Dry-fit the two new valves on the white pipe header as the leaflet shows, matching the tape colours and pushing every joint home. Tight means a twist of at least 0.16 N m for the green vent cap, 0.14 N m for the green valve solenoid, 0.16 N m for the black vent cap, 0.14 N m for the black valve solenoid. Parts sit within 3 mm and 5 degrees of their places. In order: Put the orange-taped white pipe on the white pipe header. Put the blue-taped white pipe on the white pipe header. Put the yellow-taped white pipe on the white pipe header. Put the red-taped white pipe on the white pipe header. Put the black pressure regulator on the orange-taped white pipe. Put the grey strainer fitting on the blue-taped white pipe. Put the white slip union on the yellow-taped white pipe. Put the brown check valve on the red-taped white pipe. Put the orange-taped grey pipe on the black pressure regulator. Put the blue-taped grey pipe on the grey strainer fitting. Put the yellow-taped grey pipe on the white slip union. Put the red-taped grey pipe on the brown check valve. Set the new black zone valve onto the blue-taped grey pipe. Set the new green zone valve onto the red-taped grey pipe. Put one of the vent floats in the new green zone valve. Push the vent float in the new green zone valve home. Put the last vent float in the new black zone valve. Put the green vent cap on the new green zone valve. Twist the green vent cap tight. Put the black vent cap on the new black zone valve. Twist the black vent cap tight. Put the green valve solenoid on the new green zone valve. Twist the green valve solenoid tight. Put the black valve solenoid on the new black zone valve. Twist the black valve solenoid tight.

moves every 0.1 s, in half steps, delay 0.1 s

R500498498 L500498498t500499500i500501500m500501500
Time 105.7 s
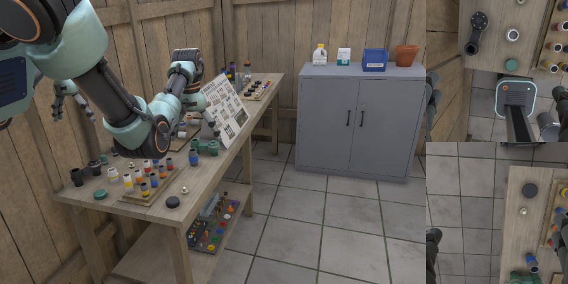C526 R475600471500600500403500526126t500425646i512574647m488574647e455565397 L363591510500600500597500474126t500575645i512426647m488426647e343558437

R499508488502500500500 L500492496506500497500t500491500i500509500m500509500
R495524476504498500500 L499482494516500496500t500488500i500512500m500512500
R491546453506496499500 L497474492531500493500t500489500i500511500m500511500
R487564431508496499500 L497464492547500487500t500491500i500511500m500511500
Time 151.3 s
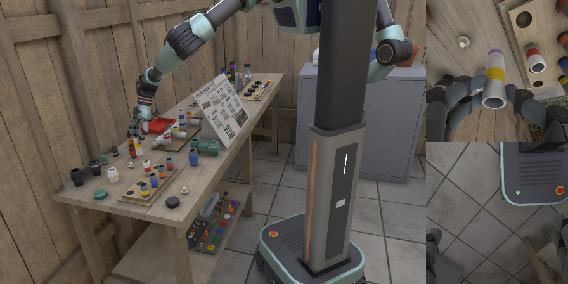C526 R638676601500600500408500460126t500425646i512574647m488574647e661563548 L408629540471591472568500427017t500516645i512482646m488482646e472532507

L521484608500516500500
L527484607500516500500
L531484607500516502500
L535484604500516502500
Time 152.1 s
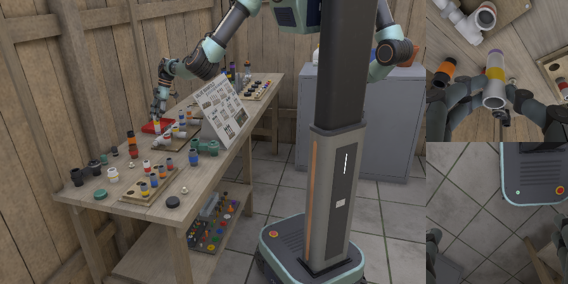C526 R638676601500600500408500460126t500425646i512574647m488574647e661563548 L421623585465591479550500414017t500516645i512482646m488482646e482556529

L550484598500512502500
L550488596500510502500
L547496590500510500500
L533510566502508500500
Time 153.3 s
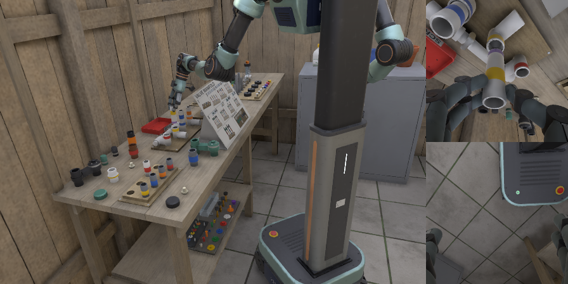C526 R638676601500600500408500460126t500425646i512574647m488574647e661563548 L436624613463591484540500408017t500516645i512482646m488482646e497567554

L498524500
L502524500
L502526500
L502528500
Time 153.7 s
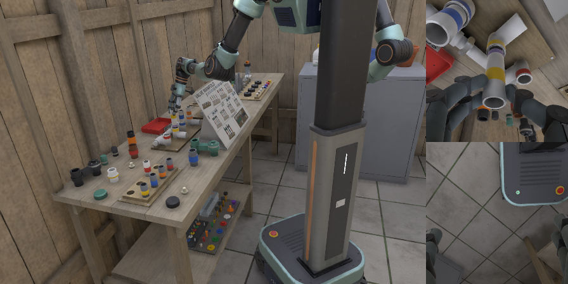C526 R638676601500600500408500460126t500425646i512574647m488574647e661563548 L435630613465592484540499408017t500516645i512482646m488482646e497566555

L502530500
L502536498
L502542498
L504548497
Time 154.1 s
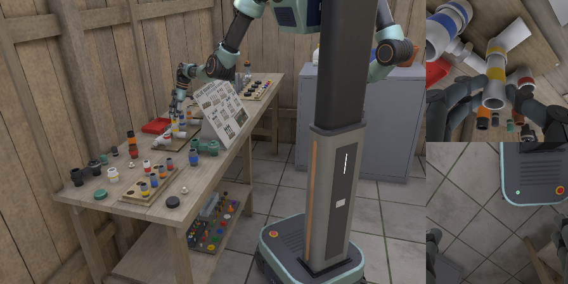C526 R638676601500600500408500460126t500425646i512574647m488574647e661563548 L435636614464592484540500408017t500516644i512482646m488482646e498567557

L505550495t500473486i500521492m500523490
L501542496t500470484i500522491m500525489
L502522498t500467481i500525489m500528487
L502502498
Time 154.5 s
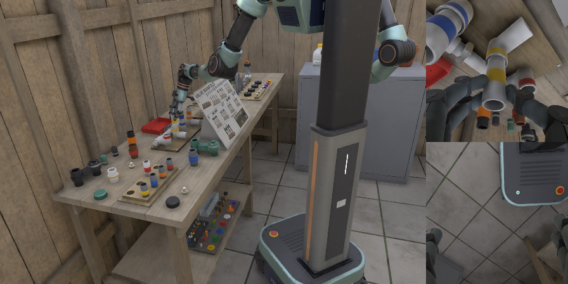C526 R639676601499600500408499460126t500425646i512574647m488574647e661563548 L435636613462591485540501408016t500516644i512483645m488483646e498566559

L502494498
L502490498
L502490498
hold
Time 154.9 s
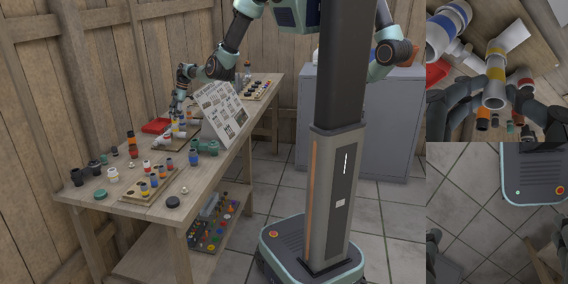C526 R638676601500600500408500460126t500425646i512574647m488574647e661563548 L435636613465592484540499408016t500516644i512482645m488483646e498567557

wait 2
L502494500t500475487i500520492m500522491
Lt500491497i500507498m500508498
Lt500501500i500499500m500499500
L502490498t500502500i500498500m500498500
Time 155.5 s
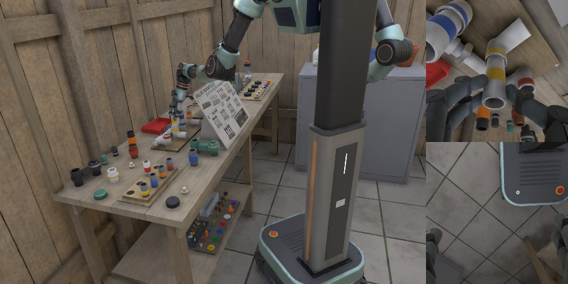C526 R638676601500600500408500460126t500425646i512574647m488574647e661563548 L435636613465592484540500408017t500516644i512482646m488482646e498567557

L502474498t500503500i500497500m500497500
L501454494500498500500t500503499i500496499m500496499
L498434474500492500500t500511500i500489500m500490500
L495426450500486500500t500511500
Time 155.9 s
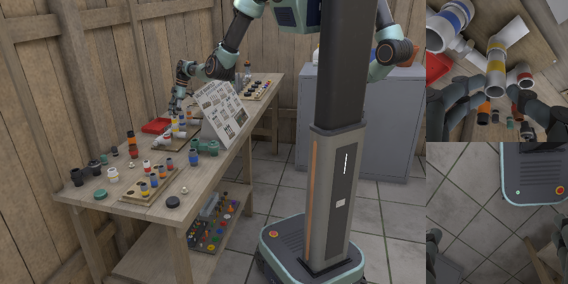C526 R638676601500600500408500460126t500425646i512574647m488574647e661563548 L435631613464592484541500409024t500520645i512479646m488479646e497567555

L489450419500480500500t500509501i500494501
L486488397500478500500
L484508385500474500500
L484514385500472500500m500499500
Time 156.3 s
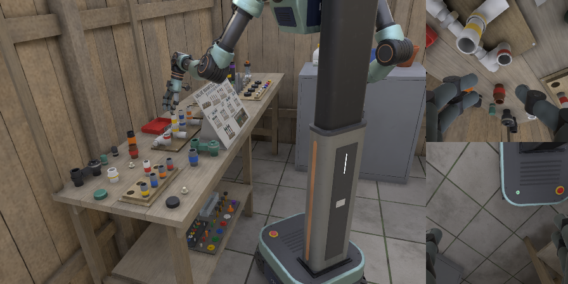C526 R638676601500600500408500460126t500425646i512574647m488574647e661563548 L432621598466592480552500414043t500531645i512470646m488471646e490563540

L482516387500472500500
L483516389498470500500
L483516389498470500500
L484516387500470500500
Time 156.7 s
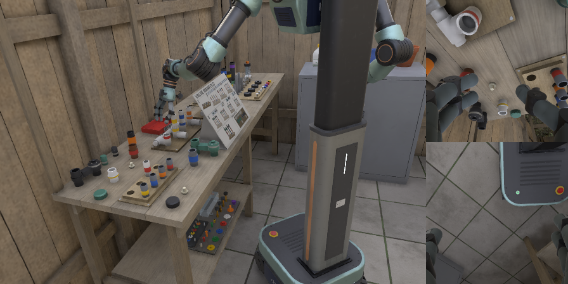C526 R638676601500600500408500460126t500425646i512574647m488574647e661563548 L428625574471592473568500427044t500531645i512470647m488470646e482554522

L484514387500470500500
L482516385498468500500
L483516389498472500500
L483516389500474500500
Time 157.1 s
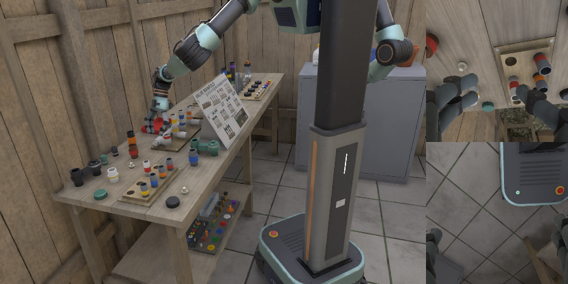C526 R638676601500600500408500460126t500425646i512574647m488574647e661563548 L423629550478592467583500444044t500531645i512470647m488470646e476541510

L485518389500476502500
L486524399500478502500
L489530423498484500500
L493534452498490500500
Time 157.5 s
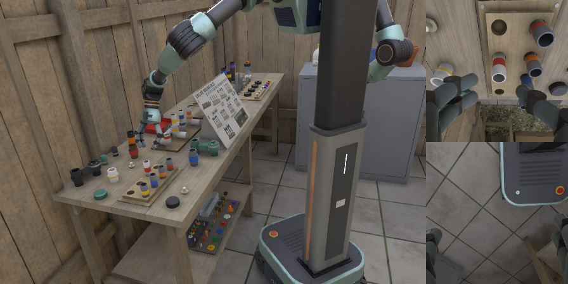C526 R638676601500600500408500460126t500425646i512574647m488574647e661563548 L419633527483591463592501460044t500531645i512470647m488470646e473531504

L500522482500494500500
L501506496
hold
hold
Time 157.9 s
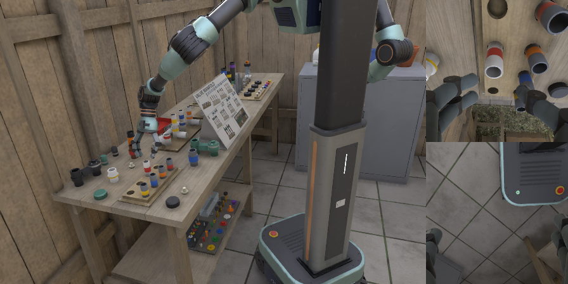C526 R638676601500600500408500460126t500425646i512574647m488574647e661563548 L418638521486591462594500465044t500531645i512470647m488470646e476536505

L502522502500502500500t500496500i500505500m500505500
L502546502
L503548504498502500500t500496500i500505500
L502538502t500496500i500505500m500505500
